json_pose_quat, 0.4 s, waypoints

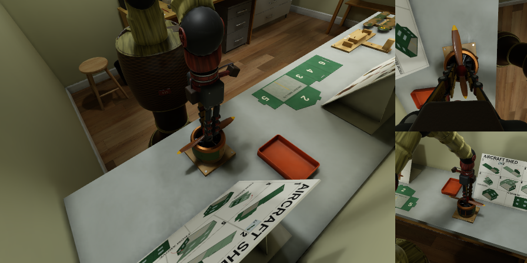R 605 103 137, 0 1 -100, -96 -28 0, 28. Base. Camera 965 8 567, -63 11 -77, 26 96 -7
{"arm": {"position": [0.605, 0.103, 0.137], "rotation": [0.003, -0.799, 0.601, 0.005], "gripper": 0.028}, "base": [0.000, 0.000, 0.000]}

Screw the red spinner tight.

{"arm": {"position": [0.607, 0.102, 0.137], "rotation": [0.004, -0.409, 0.912, 0.002], "gripper": 0.001}}
